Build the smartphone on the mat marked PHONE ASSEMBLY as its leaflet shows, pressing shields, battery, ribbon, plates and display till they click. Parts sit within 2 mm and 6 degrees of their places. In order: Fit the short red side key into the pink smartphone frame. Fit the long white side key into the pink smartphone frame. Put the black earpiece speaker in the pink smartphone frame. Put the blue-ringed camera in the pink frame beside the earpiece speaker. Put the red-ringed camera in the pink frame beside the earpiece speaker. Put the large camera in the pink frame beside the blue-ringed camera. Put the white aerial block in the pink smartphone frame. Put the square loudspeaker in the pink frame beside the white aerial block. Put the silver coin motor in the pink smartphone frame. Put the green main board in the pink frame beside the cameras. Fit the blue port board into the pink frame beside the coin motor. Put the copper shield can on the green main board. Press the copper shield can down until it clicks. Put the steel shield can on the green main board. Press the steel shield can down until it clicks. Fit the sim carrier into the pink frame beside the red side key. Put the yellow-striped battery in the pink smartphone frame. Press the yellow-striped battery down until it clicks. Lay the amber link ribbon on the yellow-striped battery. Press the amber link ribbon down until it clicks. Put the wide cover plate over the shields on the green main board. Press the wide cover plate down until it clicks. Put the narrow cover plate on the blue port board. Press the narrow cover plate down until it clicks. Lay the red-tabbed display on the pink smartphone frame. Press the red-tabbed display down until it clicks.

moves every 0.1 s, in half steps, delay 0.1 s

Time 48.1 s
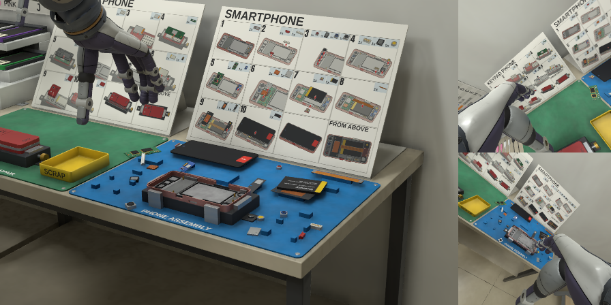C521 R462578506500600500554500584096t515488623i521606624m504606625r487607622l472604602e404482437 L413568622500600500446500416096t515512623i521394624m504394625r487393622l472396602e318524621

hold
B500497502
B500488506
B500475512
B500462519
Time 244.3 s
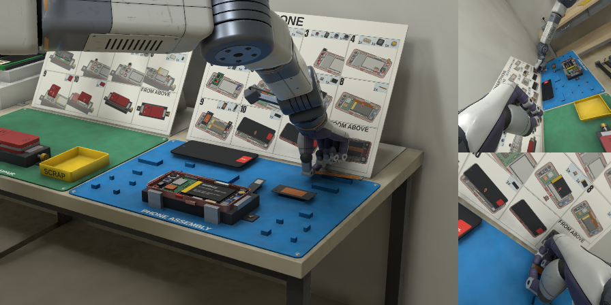C521 R544638580501600500555500584001t518534606i519556608m507544571r490540564l479539557e506547493 L420572629517598489407520530000t514461623i522452625m504451624r488449622l472447610e339550585

Rt500507497i501493497m500500497r500500497l501500497
Rm500500497l500500498
R500498500m500500497r500500497l500500498 Li500498500
R500494500
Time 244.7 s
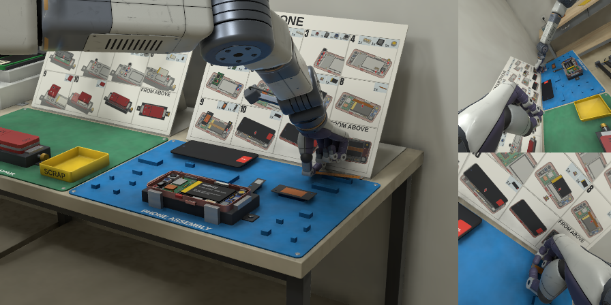C521 R544638580501600500555500584001t517534607i519556609m507544568r490540561l479539555e506547493 L420572629517598489407520530000t514461623i522452625m504451624r488449622l472447610e339550585

R500490500m500500497r500501497l500501498
R500488500
R500488500m500500497r500501498l500501498
hold
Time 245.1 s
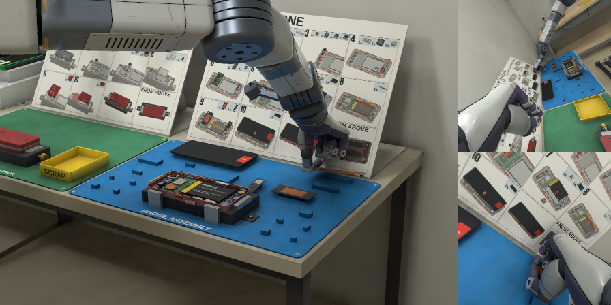C521 R544635580501600500555500584001t517534607i519556609m507544564r490541558l478540552e506546492 L420572629517598489407520530000t514461623i522452625m504451624r488449622l472447610e339550585

hold
Rm500501499r500501499l500501499
hold
R492490498
R481472492r500501499
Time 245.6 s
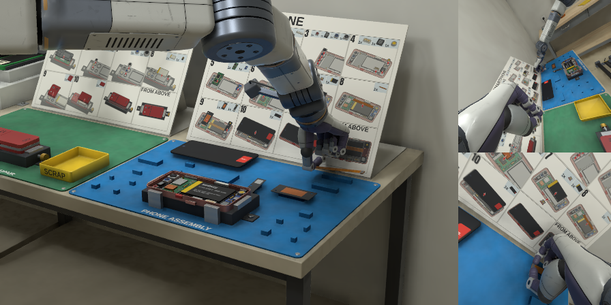C521 R544634580500600500555500584001t517534607i519556609m507545563r490542557l478541551e506545492 L420572629517598489407520530000t514461623i522452625m504451624r488449622l472447610e339550585

R459460483
R430464469
R412472462
R406482459
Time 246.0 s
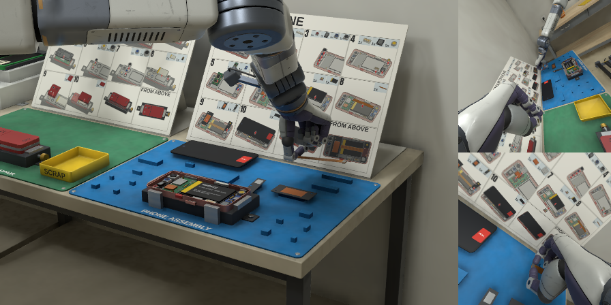C521 R530627574501600500555499584001t517534607i519556609m507545563r490542556l478541551e509540480 L420572629517598489407520530000t514461623i522452625m504451624r488449622l472447610e339550585

R405490460
R405494460
R406498459e504494468
R405500460
